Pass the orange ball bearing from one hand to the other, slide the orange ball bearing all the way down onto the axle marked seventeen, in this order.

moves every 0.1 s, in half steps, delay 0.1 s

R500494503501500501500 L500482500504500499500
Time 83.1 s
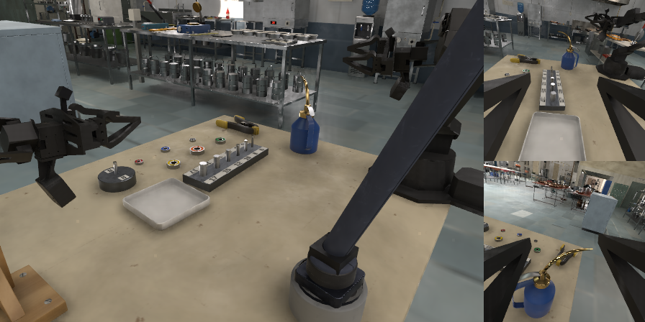C526 R564537467408514538533472590066 L459552386572513568569495428066

R487492498499496499500
R466488494496488496500
R437484483492478489500
R407480473489468483496
R385480464486462480500
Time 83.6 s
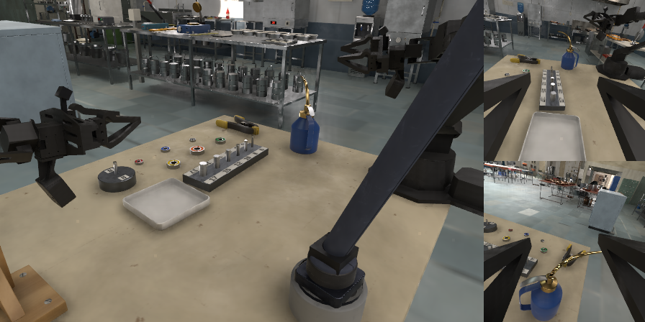C526 R558536466407519531526475593066 L459552386572513568569495428066

R371482461486456480500
R363488462488456479500
R359494467489454477497
R359502475492454474500
R359508484493454473500
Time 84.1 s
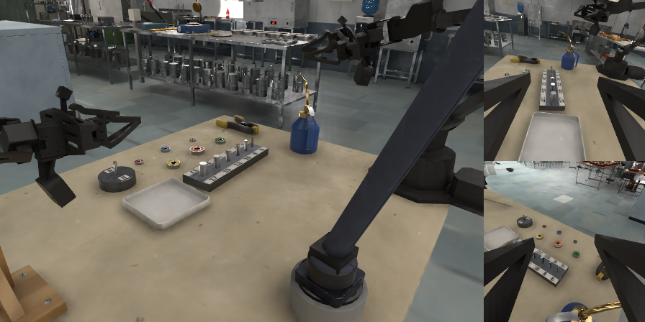C526 R535535459406535502496483599059 L459552386572513568569495428066

R357514493498454472500
R356518500500454472500
R357528505502456473500
R361540506502456473497
R373556509503460475500
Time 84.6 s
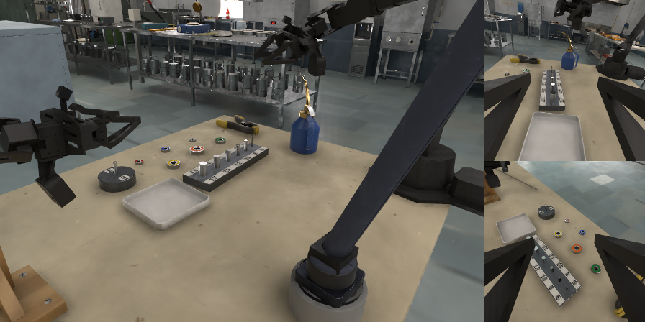C526 R506541459420553472462490592057 L459552386572513568569495428066

R384568515502462476500
R395582521502464479500
R403594527502466482500
R412606530502468482500
R416612531503470483500
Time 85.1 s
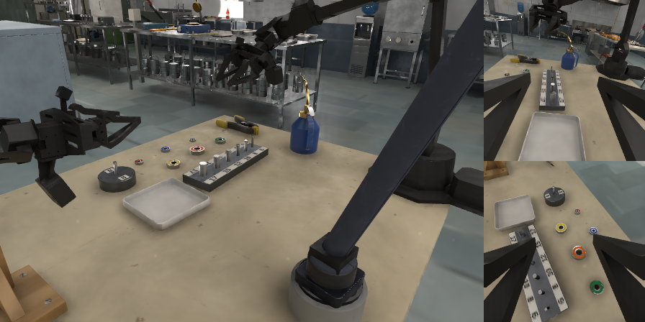C526 R488555462436564457442497582056 L459552386572513568569495428066

R423614527503474483497
R430610523505476485497
R440606510506482486500
R451602498510488487500
R461590488510494490500
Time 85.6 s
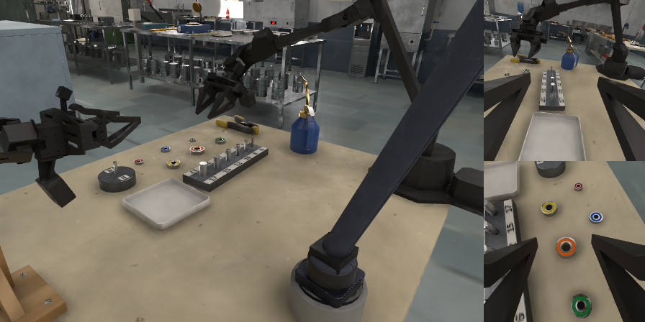C526 R476579466452572450430504572053 L459552386572513568569494428066

R469572485511498495500
R476544490509500497500
R482518495
hold
hold
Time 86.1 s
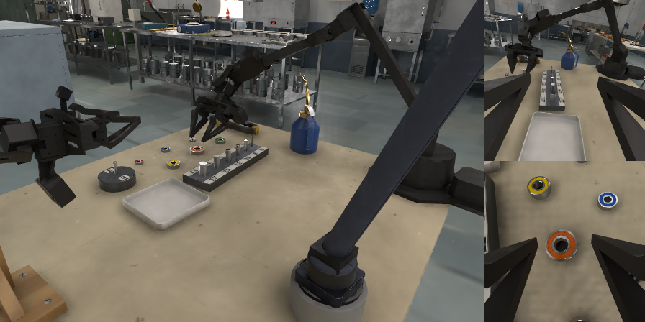C526 R472592464458577452429505570053 L459552386572513568569494428066

R490486504504500504500
R494482503508500509500
R500482500514500512500
R506508494513500507500
R506524492510500504500
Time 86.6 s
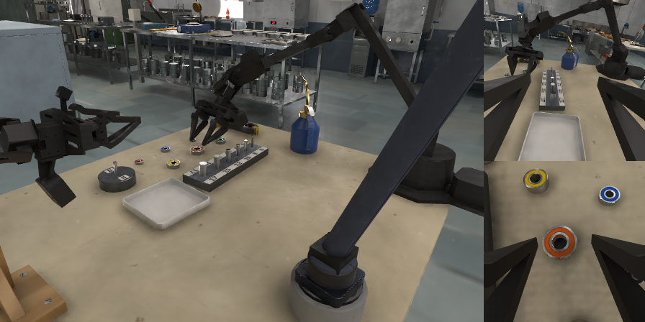C526 R473596464457578454429502570053 L459552386572513568569494428066

R500516494
R497508497504500504500
R496502499
hold
hold
R493472498500500506497
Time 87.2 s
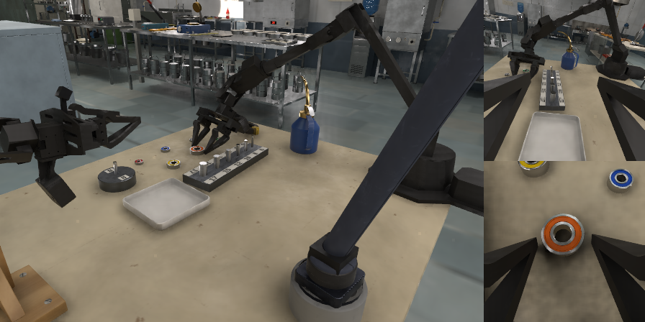C526 R474600463457579457429499570053 L459552386572513568569494428066

R490450501503500509500
R490446501504498510496
hold
hold
R489444503504500510460
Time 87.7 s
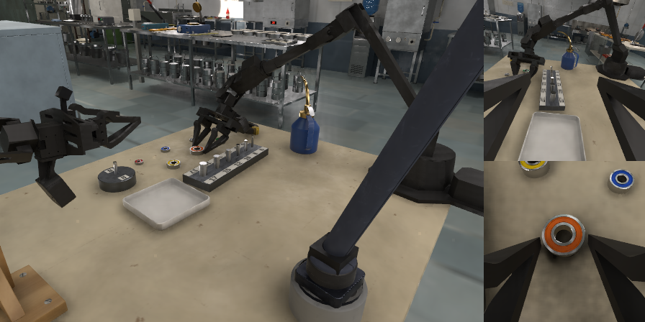C526 R474600463457579456429500570046 L459552386572512568569494428066

R489446503504500510460
R489446503504500510461
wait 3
R484418504505500511500 L503482514504500510500
R483388505505500514500 L508484528504502518497
R482354501507500516500 L512488547502502534500
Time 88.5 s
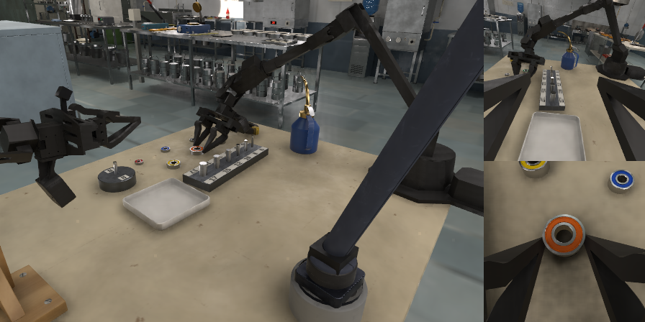C526 R474600463457579456429500570039 L459553386572513568569495428066

R483334494510500519500 L516494560501504544500
R489340472514502520500 L516504568498504549500
R494354442519502523500 L516508571498504552496
R502376407526504527500 L517508572498504552500
R503392380531506532500 L517508572499504554500
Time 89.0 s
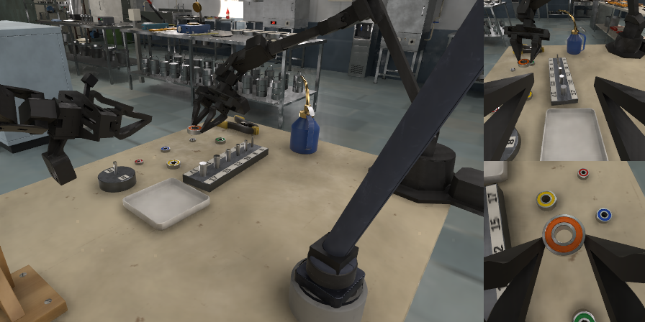C526 R473583460453579460430495571039 L461554396567534566567510426059

R505400367533508537500 L517506572499504554500
R506404366533508537500 L517506572499504554496
R508410381529506536500 L520504570499504554500
R504418401524504530500 L521506568499504551500
R503432434515502524500 L527506568501504544500
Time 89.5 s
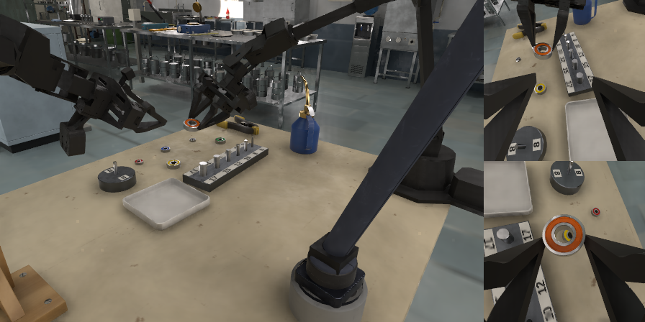C526 R475572437440576477436471571039 L464559408553558562558528424055

L534508567502504531500
L537508559502502520500
L536504546504502510500
L526498530
hold
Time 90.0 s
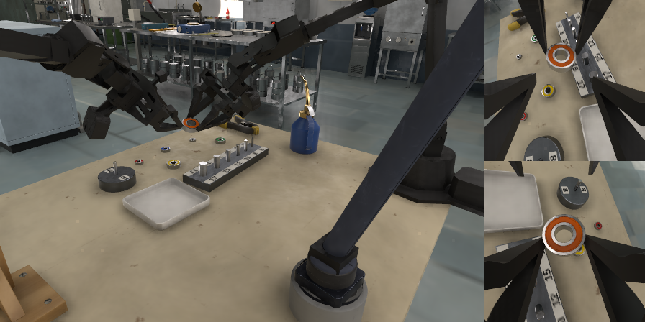C526 R475569429435574482438463569039 L469564419541569559551537422055

L508482511
hold
L504480510506500500500
L508486520507498502500
L514496531507496504500
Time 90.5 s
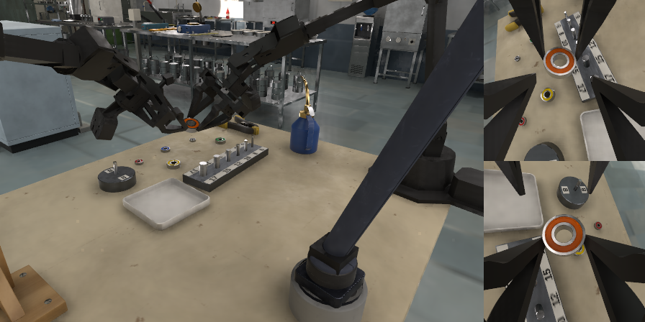C526 R475569429435574482438463569039 L471565421541570559550537422055

L521500539508496506500
L523500539508496506500
L521496533508498503500
L515490527
hold
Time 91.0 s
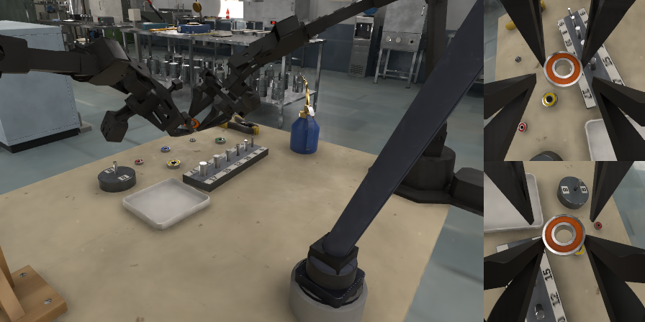C526 R475569429435574482438462569039 L474569426537570561550540423055

hold
hold
hold
L504476507506500500460
L504476507506500500460
L504476507507500499460
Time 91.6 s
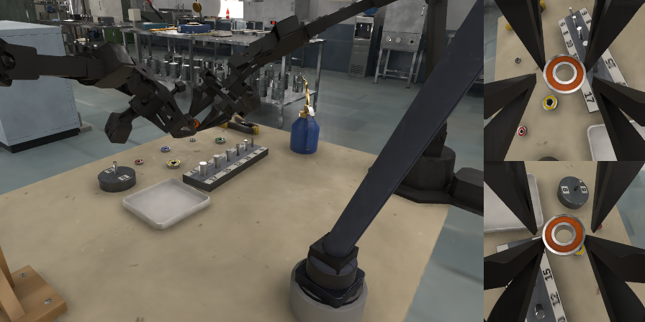C526 R475569429435574482438462569039 L474570427537570561550540423055

L506476506506500497460
L504476507506500497490
L506476506506500497490
L506476506504500499490
hold
hold
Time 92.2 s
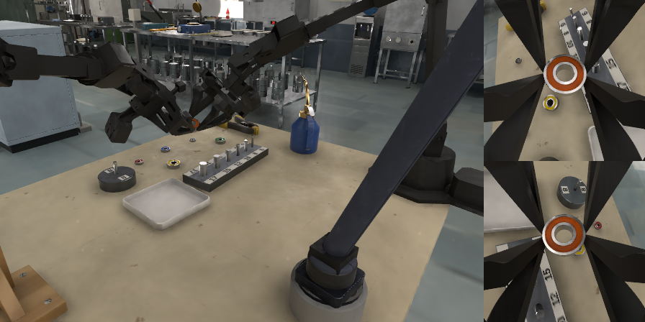C526 R475569429435574482438462569039 L474570428537570561550541424038

hold
hold
R497456497501500510511
hold
hold
hold
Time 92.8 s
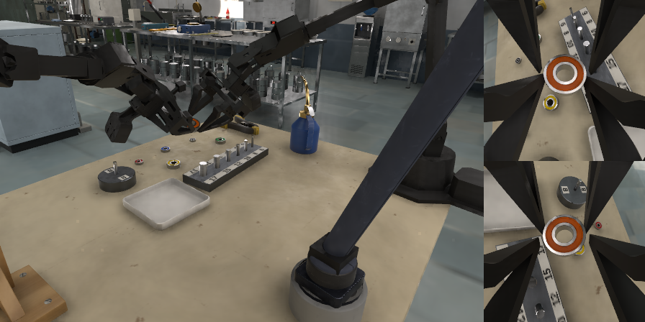C526 R475569429435574482438462569050 L474570428536570561550541423038

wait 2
R514454509503502509500 L506470509507500499500
R532450519501502507506 L506466509
R557440531 L511472503501496496500
R579430538500500506507 L516482493492490491500
R597424534 L520492483483484486500
R608420529500498508504 L524498479478478483500
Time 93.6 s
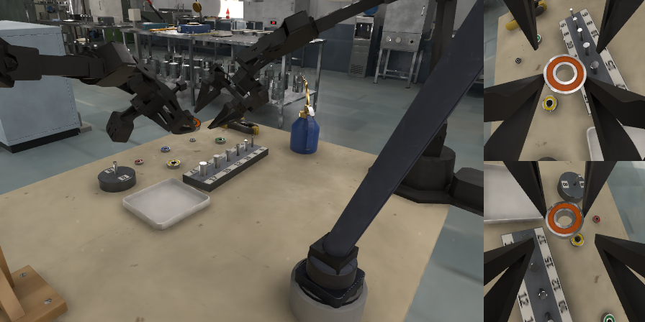C526 R482566432435574482438462569060 L475569427536571561552538424038

R611422526 L526500478475474480500
R610426524 L526506475472472480500
R597436520500500506500 L524516474473474481500
R580446517 L523526475476478484500
R554458509 L517534480483484488500
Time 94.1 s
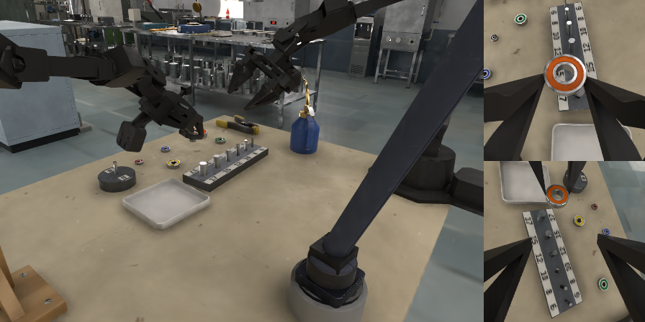C526 R503556438435574481438462569064 L479574422536577552570515430038

R532468505 L513538485490490493500
L510534493
L509526497501498496500
R506480500
hold
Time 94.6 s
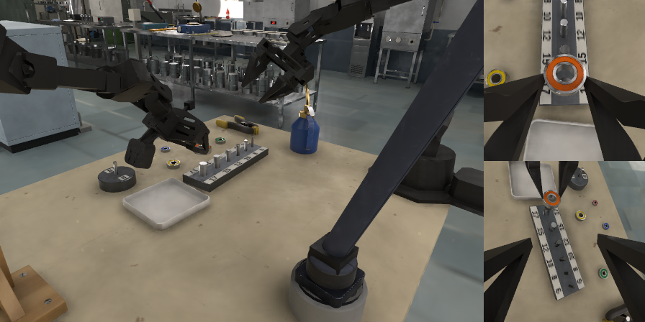C526 R507554439435574481438463569064 L481582420536580549575507434038

L506492503
hold
hold
L503492503
L503498503
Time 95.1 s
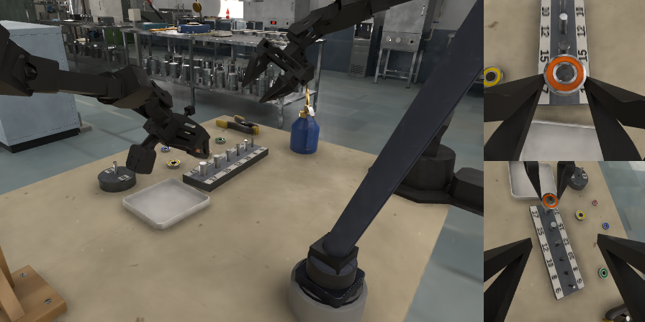C526 R507554439435574481438463569064 L481584420536579549575507434038

L503502500
L503504500
L503500500
L503496500
L504494501
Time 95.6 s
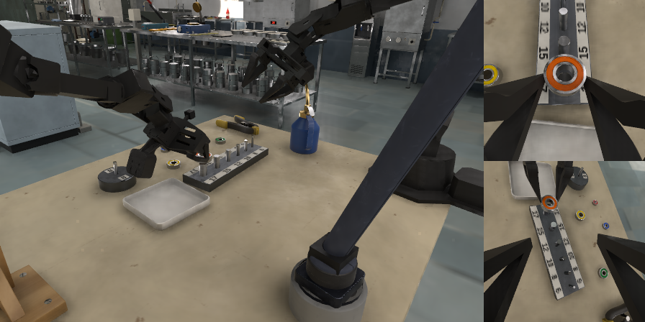C526 R507554439435574481438463569064 L481586419536579549575507434038

hold
hold
hold
L504492501
L504496501
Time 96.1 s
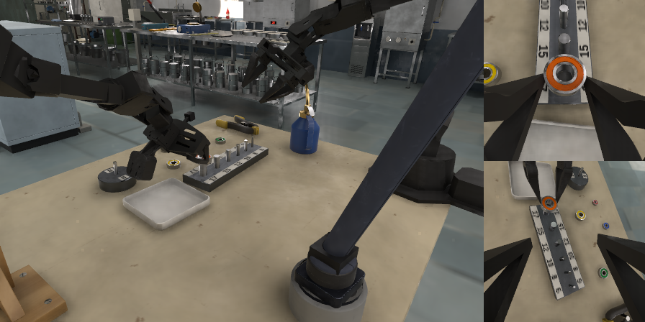C526 R508554439435574481438463569064 L481587419536579549575507434038

L503498500
L503498500
L503498500500500500500
L501500499
L501504496
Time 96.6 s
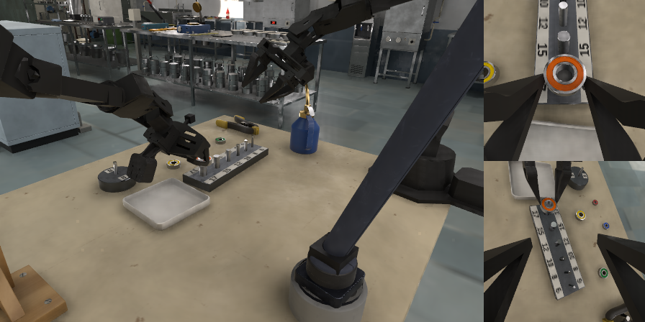C526 R508554439435574481438463569064 L481588419536579549575507434038

L501506496499502501500
L501508496
hold
hold
L499508499500500500500
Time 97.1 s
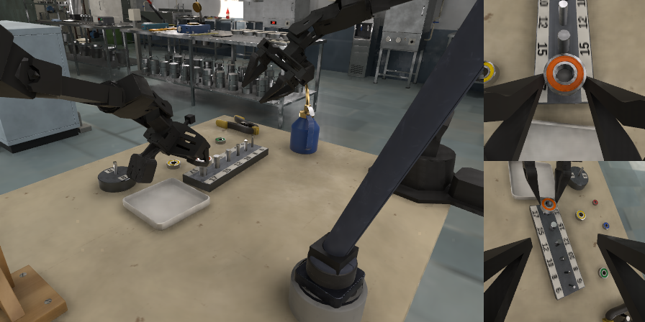C526 R508554439435574481438463569064 L481588419536579549574507434038

L494510500
L494512500
hold
L494506500499498501500
L494508500
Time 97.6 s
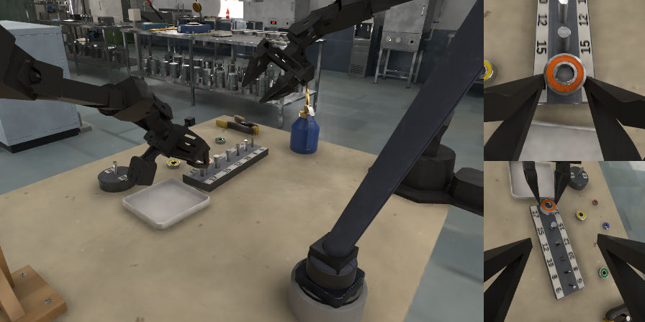C526 R508554439435574481438463569064 L481589419537579549574507433038

hold
L494508500499500501500
hold
hold
L499500501501502501500
L501502501
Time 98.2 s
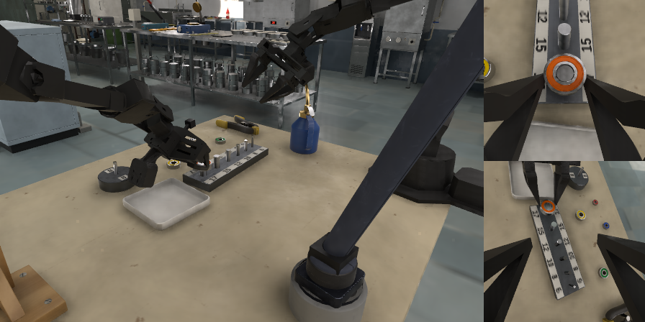C526 R508554439435574481438463569064 L481590419536579549575506434038

L503508503503502503500
L503512503
L503512503503500503500
L503512500
L503516497500502503500
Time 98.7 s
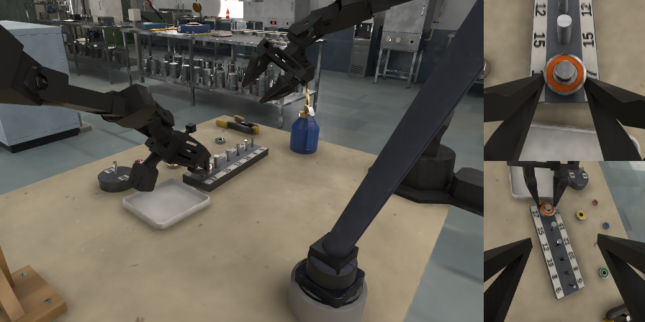C526 R508554439435574481438463569064 L481593419535580548575507434038

L503524492496504504500
L503526489
hold
hold
L503508492497504503513
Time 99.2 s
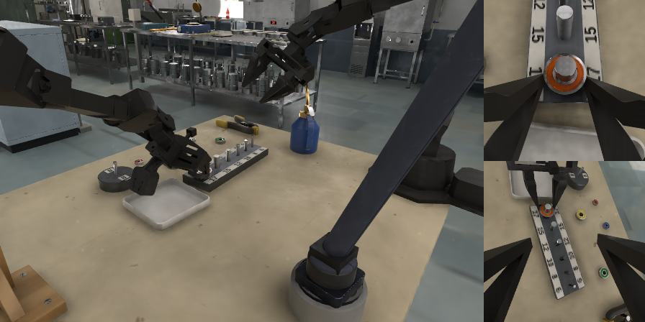C526 R508554439435574481438463569064 L481595419535580548575507434038

L503498494499504501500
L504468499504502499500
L510438502510504499500
L504422501
L497406500510502499503
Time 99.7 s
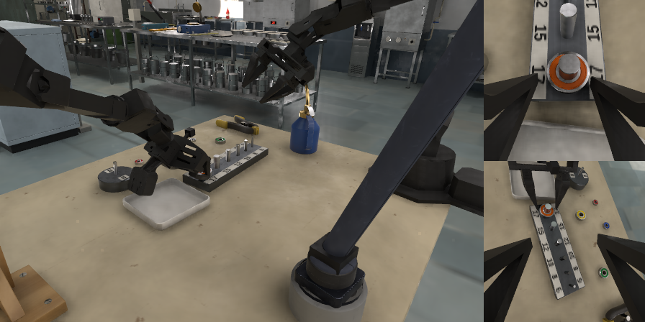C526 R508554439435574481438463569064 L480595419535581548575507434051

L487384496511500497500
L480370488513498496504
L471360478516498493500
L464352468519498490505
L460350458520500489500
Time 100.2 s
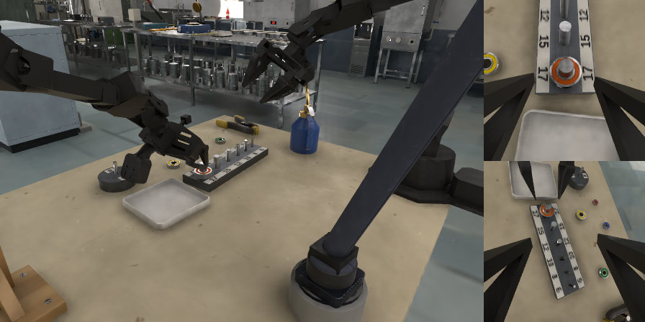C526 R508554439435574481438463569064 L478586416535580548575507434058

L458352451521500488500
L464364451520500489500
L471382456517500492500
L481408471513500493500
L489430483
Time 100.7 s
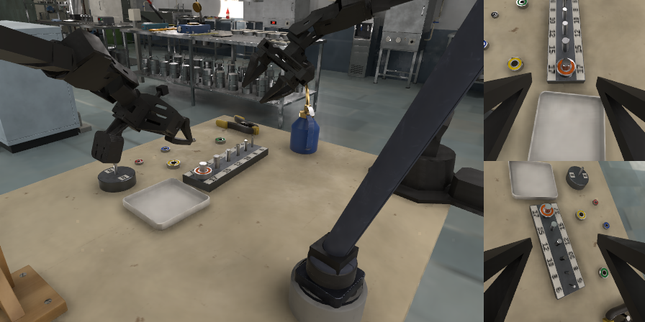C526 R508554439435574481438463569064 L472569408540574554575508434063

hold
hold
hold
hold
hold
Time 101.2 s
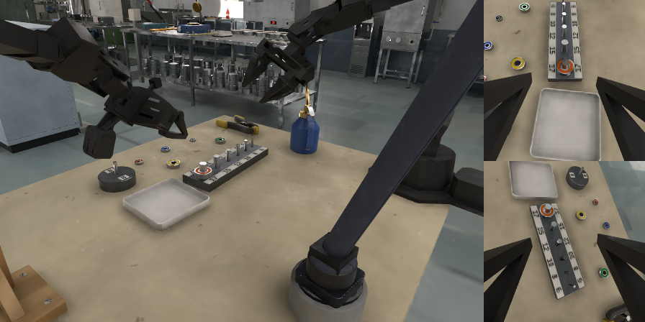C526 R508554439435574481438463569064 L470566406541574554575507434063

hold
hold
hold
hold
hold
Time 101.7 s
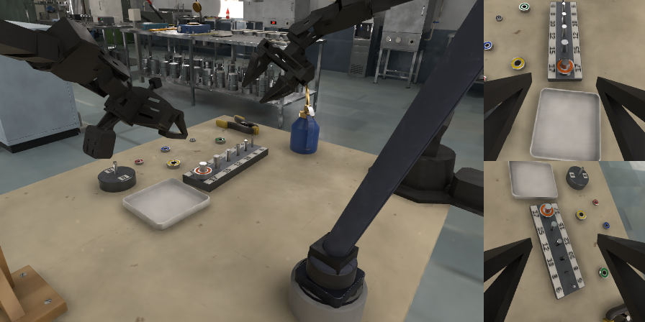C526 R508554439435574481438463569064 L470566406541574554575507434063

hold
hold
hold
hold
hold
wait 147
done
